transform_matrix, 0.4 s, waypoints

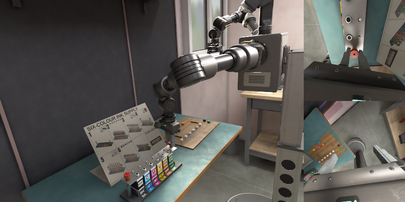R 420 -280 431, 0 -1 -100, -42 -91 0, 110. L 358 506 123, 0 0 -100, 95 -30 0, 24. Base. Camera -133 1209 606, 61 -74 -28, -78 -61 -10
right matrix: 0.907 -0.421 0.000 0.420 -0.421 -0.907 -0.005 -0.280 0.003 0.005 -1.000 0.431; gripper: 0.110
left matrix: 0.304 0.953 -0.001 0.358 0.953 -0.304 0.000 0.506 0.000 -0.001 -1.000 0.123; gripper: 0.024
base: 0.000 0.000 0.000

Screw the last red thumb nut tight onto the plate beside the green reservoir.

left gripper: 0.034
base: 0.000 0.000 0.001
